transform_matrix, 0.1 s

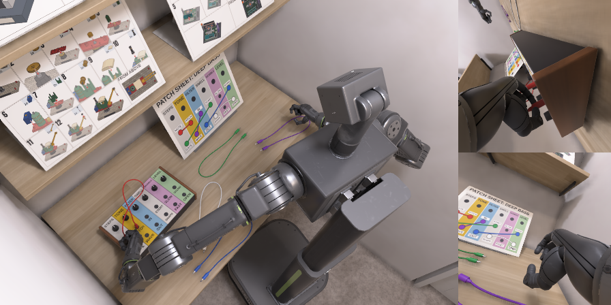R 407 -241 927, 53 43 -73, 82 -1 58, 13, tips 14 22 90, 14 57 92, 5 36 62, -9 34 55, -18 32 50. L 338 585 878, 89 30 -34, -32 95 -1, 0, tips 14 -30 89, 15 -48 91, 6 -38 52, -8 -35 47, -18 -35 42. Base. Camera -176 562 2187, 39 -32 -86, -56 -83 6
right matrix: -0.243 0.815 0.526 0.407 0.903 -0.007 0.429 -0.241 0.354 0.579 -0.735 0.927; gripper: 0.013; thumb: 0.014 0.022 0.090; index: 0.014 0.057 0.092; middle: 0.005 0.036 0.062; ring: -0.009 0.034 0.055; little: -0.018 0.032 0.050
left matrix: -0.317 -0.321 0.892 0.338 -0.114 0.947 0.300 0.585 -0.941 -0.006 -0.337 0.878; gripper: 0.000; thumb: 0.014 -0.030 0.089; index: 0.015 -0.048 0.091; middle: 0.006 -0.038 0.052; ring: -0.008 -0.035 0.047; little: -0.018 -0.035 0.042
base: 0.000 0.000 0.000

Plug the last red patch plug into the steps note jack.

right matrix: -0.243 0.816 0.525 0.407 0.904 -0.006 0.427 -0.240 0.352 0.578 -0.736 0.927; index: 0.015 0.057 0.091
left matrix: -0.320 -0.322 0.891 0.338 -0.113 0.947 0.302 0.587 -0.941 -0.004 -0.339 0.867; thumb: 0.017 -0.048 0.079; index: 0.020 -0.029 0.079; ring: -0.009 -0.036 0.046
